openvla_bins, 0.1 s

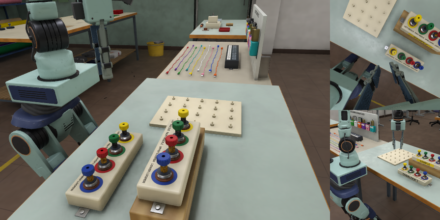R -163 -111 635, 3 89 46, 49 38 -79, 34. Base. Camera 1277, -3 -89 -46

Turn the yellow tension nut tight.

done
